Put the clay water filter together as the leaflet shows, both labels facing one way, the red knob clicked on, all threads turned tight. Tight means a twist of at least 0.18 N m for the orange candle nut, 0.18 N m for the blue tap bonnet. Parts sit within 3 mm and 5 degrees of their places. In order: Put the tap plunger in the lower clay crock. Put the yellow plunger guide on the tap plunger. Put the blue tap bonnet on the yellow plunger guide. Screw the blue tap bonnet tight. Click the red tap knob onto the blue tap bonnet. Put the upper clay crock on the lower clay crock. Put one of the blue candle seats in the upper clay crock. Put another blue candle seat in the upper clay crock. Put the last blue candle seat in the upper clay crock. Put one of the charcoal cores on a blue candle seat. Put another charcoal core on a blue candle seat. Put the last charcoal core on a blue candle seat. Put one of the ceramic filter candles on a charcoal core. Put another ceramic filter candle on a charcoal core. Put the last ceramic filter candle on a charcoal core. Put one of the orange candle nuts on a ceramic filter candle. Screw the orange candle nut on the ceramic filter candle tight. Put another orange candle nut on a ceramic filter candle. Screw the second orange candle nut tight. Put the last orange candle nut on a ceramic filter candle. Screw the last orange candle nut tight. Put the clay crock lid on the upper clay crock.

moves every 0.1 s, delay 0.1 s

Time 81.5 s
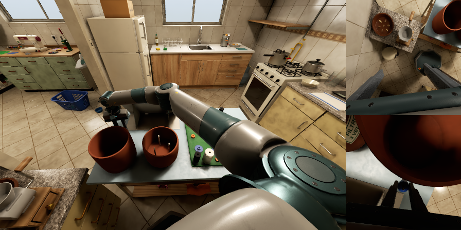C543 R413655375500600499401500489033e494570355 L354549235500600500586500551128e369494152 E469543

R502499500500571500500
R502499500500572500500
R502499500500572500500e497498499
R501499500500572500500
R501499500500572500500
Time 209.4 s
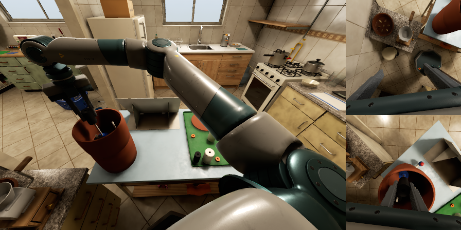C543 R404590343500600500575500566035e489529351 L354549235500600500586500551128e369494152 E469543

hold
R502502499
hold
hold
hold
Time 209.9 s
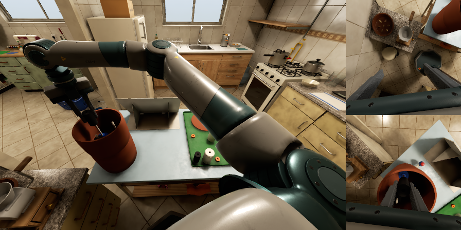C543 R404592343500600500575500566035e489530351 L354549235500600500586500551128e369494152 E469543

R502509499
R502521500
R502535500
R501543500
R501543500
R502539499e499520502
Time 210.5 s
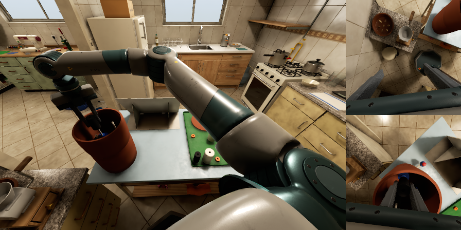C543 R404601343500600500575500566035e489536352 L354549235500600500586500551128e369494152 E469543

R502528499
R502519499
hold
R501504499
hold
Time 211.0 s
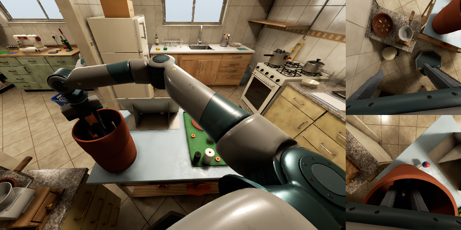C543 R404614343500600500575500566035e489542353 L354548235500600500586500551128e369494152 E469543

hold
R502499500
hold
R502499500500500500513
hold
hold
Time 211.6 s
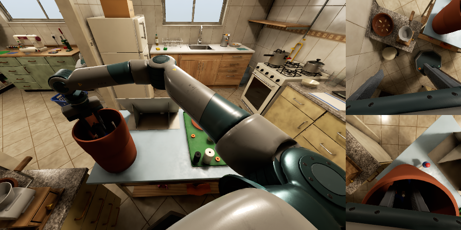C543 R404614343500600500575500566048e489542353 L354548235500600500586500551128e369494152 E469543

hold
R502492499
R501479499
R501460499
R501440500
R510429500
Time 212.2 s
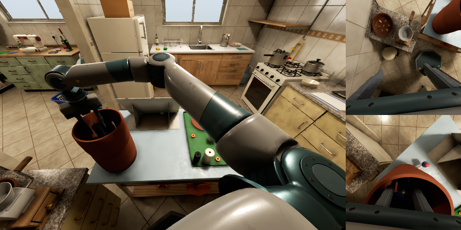C543 R404609343500600500575500566048e489539353 L354549235500600500586500551128e369494152 E469543

R524428500
R545443502500499500500
R566467504500498500500
R582488506
R590501506500498500500
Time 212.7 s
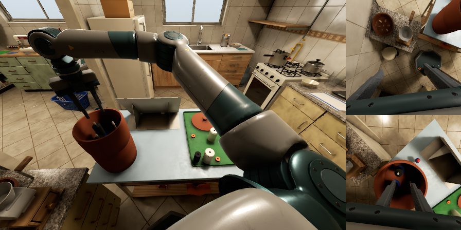C543 R415584344500600500574500567048e500525356 L354549235500600500586500551128e369494152 E469543

R591508506499498500500
R590514504499497499500
R588522504
R586530504499497498500
R583539504499497499500e578526508
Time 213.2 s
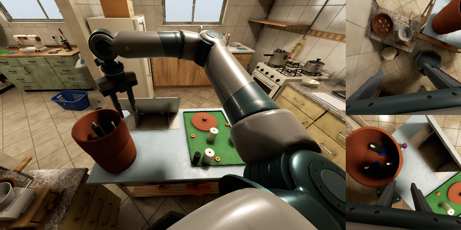C543 R451587346499600501572500569048e534527367 L353548235500600500586500551128e368494152 E469543

R580546504499497499500e576528503
R578550504499497499500
R576552504500497499500
R575552503500497499500
R574552503500497499500
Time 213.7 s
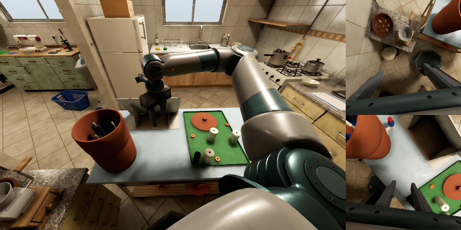C543 R483605348499600500569500572048e566539368 L353548235500600500586500551128e368494152 E469543

R574551503
R574551504500498500500e575528470
R573550504500498500500e573522464
R569547503500498500500
R560541502
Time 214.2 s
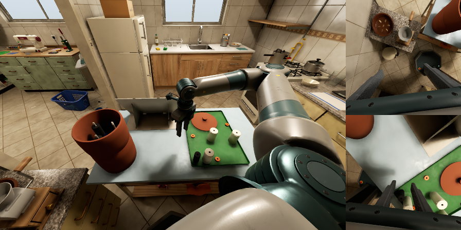C543 R513627350500600500567500575048e598552357 L353549235500600500586500551128e368494152 E469543

R547531502
R531520501
R516510500
hold
hold
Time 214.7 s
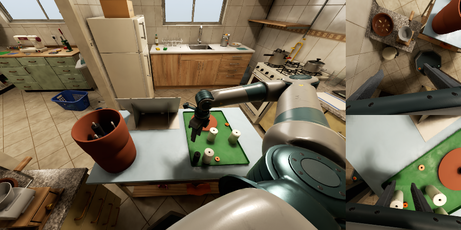C543 R531640351500600500566500575048e615556346 L353548235500600500586500551128e368494152 E469543

hold
hold
hold
R500499500500499500500
B496502500
B485508499
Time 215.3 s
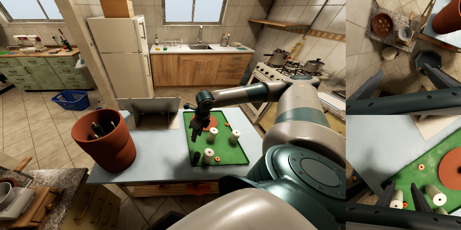C543 R532640351500600500565500576048e615556345 L353548235500600500586500551128e368494152 E469543

B472516498
B463521497
B463521497
B472516498
B487508499
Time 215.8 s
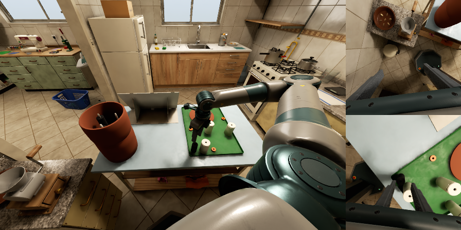C543 R532639351500600501565500576048e615556349 L353548235500600501586500551128e368495155 E469543

hold
R501505509
hold
hold
hold
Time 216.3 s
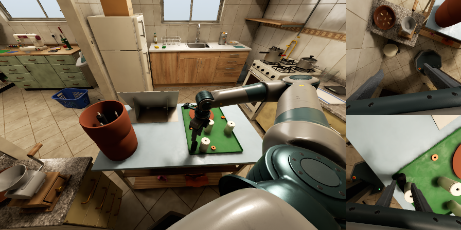C543 R532641350500600499565501576048e615556343 L353548235500600499586500551128e368493150 E469543

hold
hold
hold
hold
hold
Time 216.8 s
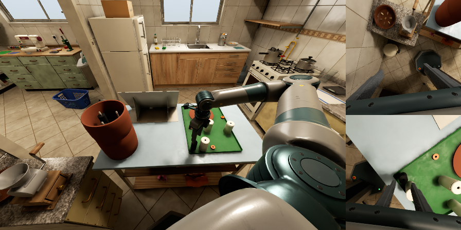C543 R532640351500600500565500576048e615556346 L353548235500600500586500551128e368494152 E469543

hold
hold
R500511498
R499524499
R498537499
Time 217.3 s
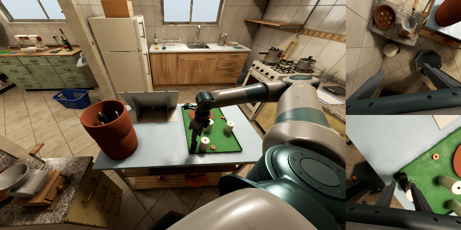C543 R532642351500600500565500576048e615556346 L353548235500600500586500551128e368494153 E469543

R499542499
R500540499
R501534498
R501526499
R500518499
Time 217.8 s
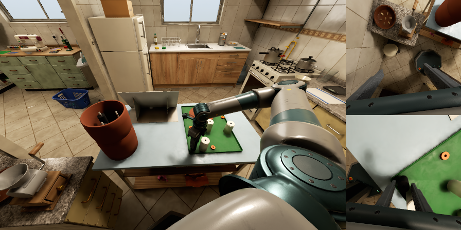C543 R531658351500600500565500576048e612562347 L353548235500600500586500551128e368494152 E469543

R500511500
hold
hold
hold
hold
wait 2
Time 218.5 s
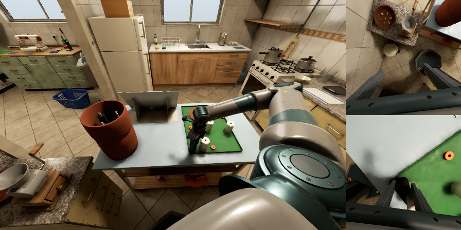C543 R531661351500600500565500576048e611565348 L353548235500600500586500551128e368494152 E469543

R500499499
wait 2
R500500499500500500460
R500500499500500500460
R500500499500500500460
R500500499500500500490
R501500499500500500490
R501500499500500500490
R501495499
R501486499
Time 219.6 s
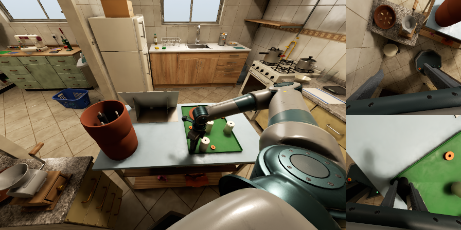C543 R531661351500600500565500576034e611565348 L353548235500600500586500551128e368494152 E469543

R500470500e504486499
R500452500e507480497
R500435499e510476495
R500423498500499500500e508473495
R492419499500496500500
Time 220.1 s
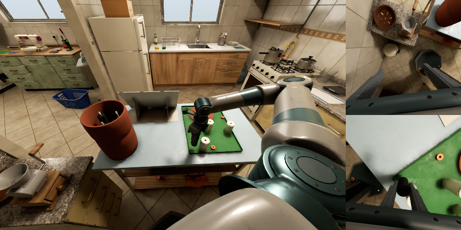C543 R531645351500600500565500576034e613559347 L353548235500600500586500551128e368494152 E469543

R478421502500493500500
R460428504499489499500
R443438506499486499500
R432446507500483499500e430471541
R426450507500482500500
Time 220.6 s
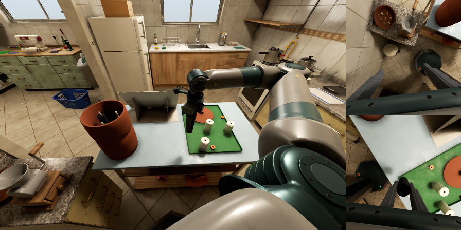C543 R517615352500600500555500584034e605548353 L353548235500600500586500551128e368494153 E469543

R426451506500480500500
R426450506500480501500
R427451506500479501500
R427451507501478501500
R427452507501478501500e423472508
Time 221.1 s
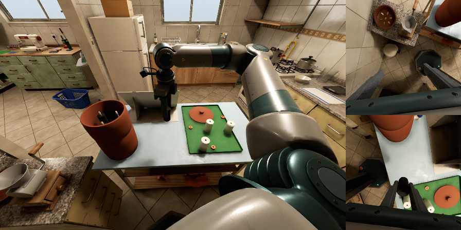C543 R487595356500600499529500596034e574536366 L353548235500600500586500551128e368494152 E469543

R427453507501478500500e424472503
R425456507500479501500e423474498
R423460507500480501500
R421466507501481501500
R419472508501482501500
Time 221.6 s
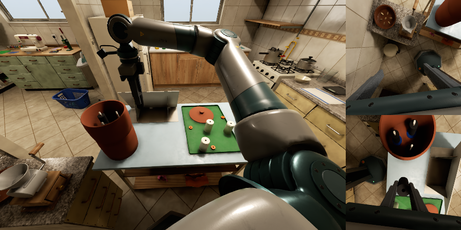C543 R455577359501600499498501600034e542526367 L353549235500600500586500551128e368494152 E469543

R422486508501484501500
R428504508501486501500
R445520506502490501500
R468528504502493501500
R487525503
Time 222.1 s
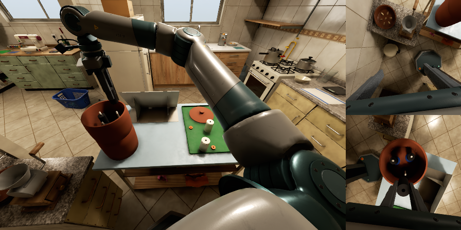C543 R426575362501600499478501597034e511524360 L354549235500600500586500551128e369494152 E469543

R499516502
R502507501500500501500
hold
hold
hold
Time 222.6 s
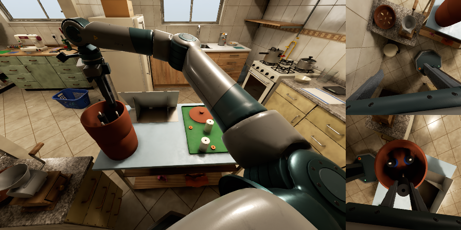C543 R423581363500600500476500597034e508527360 L354548235500600500586500551128e369494152 E469543

R502508499
R503516500
R503522500
R502521500
R501514500
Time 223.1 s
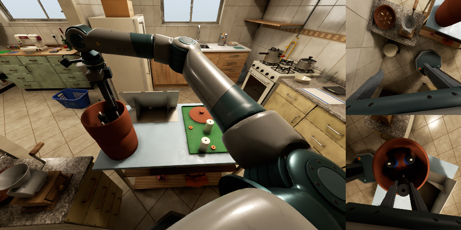C543 R424586363500600500476500597034e508530361 L354548235500600500586500551128e369494152 E469543

hold
R502501499
hold
hold
hold
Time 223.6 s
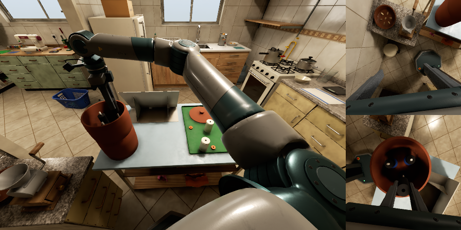C543 R424589363500600500476500597034e508532361 L354548235500600500586500551128e369494152 E469543

hold
hold
R502499500
R503499500
hold
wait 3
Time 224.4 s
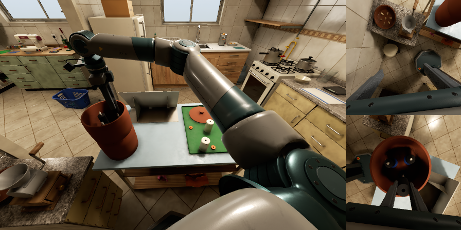C543 R424589363500600500476500597034e509532361 L354548235500600500586500551128e369494152 E469543

hold
R502500499
R502501499
R502504499
R502505499
R502506499
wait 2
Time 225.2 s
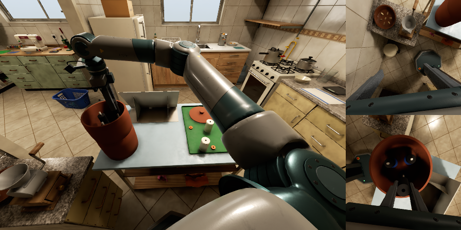C543 R424591363500600500476500597034e509533362 L354548235500600500586500551128e369494152 E469543

hold
hold
R502510500
R501521500
R501536500
R501543500
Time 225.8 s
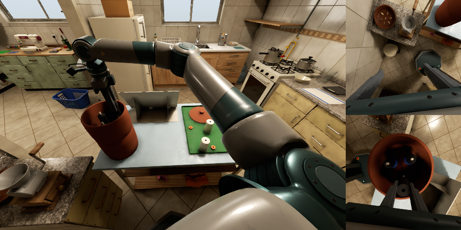C543 R424594363500600500476500597034e509535362 L354548235500600500586500551128e369494152 E469543

R502544499
R502538499
R501528499
R502519500
R501510500
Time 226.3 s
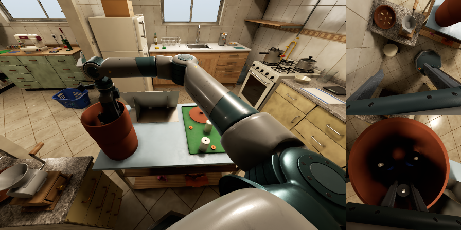C543 R424611363500600500476500597034e509544363 L354548235500600500586500551128e369494152 E469543

hold
hold
hold
R502499499500500500514
hold
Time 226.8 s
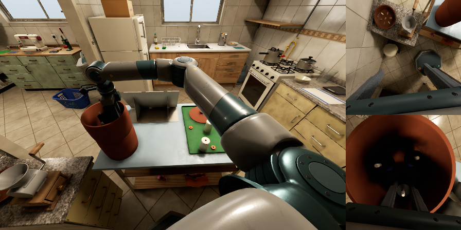C543 R424614363500600500476500597034e509546364 L354548235500600500586500551128e369494152 E469543

hold
hold
R501497500
R501487500
R501472500
R502452499
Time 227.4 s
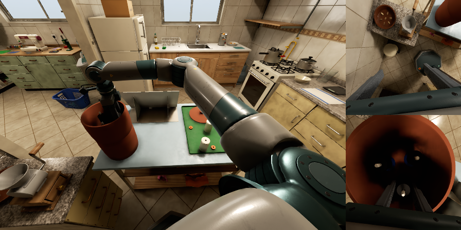C543 R424613363500600500476500597048e509546363 L354548235500600500586500551128e369494152 E469543

R504436499e499464495
R515429502e509459497
R530434505
R553457510
R571482514
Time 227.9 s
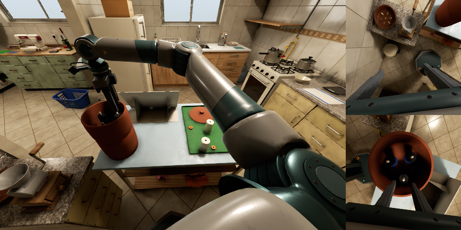C543 R427589363500600500476500597048e513532363 L354549235500600500586500551128e369494152 E469543

R582503516
R585515516
R585522516
R583527515
R582531515e579521499
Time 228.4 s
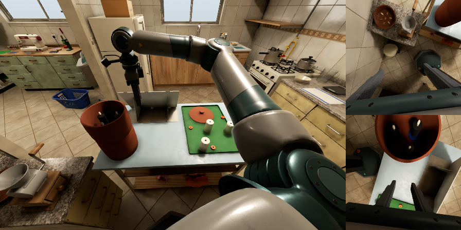C543 R458588369499600501476499597048e542533369 L353548235500600500586500551128e368494152 E469543

R581534514e578521494
R581534515e577522489
R580534515e576521484
R581535515
R580534514
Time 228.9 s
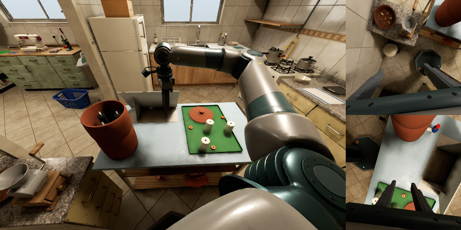C543 R491602376500600500476500597048e575542366 L353548235500600500586500551128e368494152 E469543

R580534514
R579534514
R579535515
R579534515500500500500
R579534515
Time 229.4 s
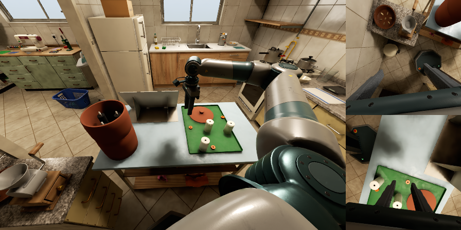C543 R523616382500600500476500597048e604550354 L353548235500600500586500551128e368494152 E469543

R579534515
R575535514
R569535512
R552534509
R534530505
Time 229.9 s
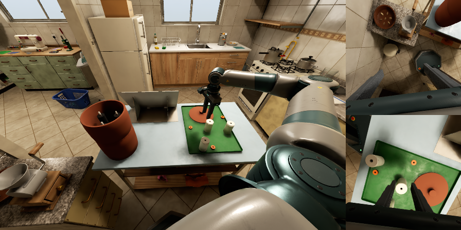C543 R555631389499600499476500597048e623554338 L353548235500600500586500551128e368494152 E469543

R517521502
hold
hold
hold
hold
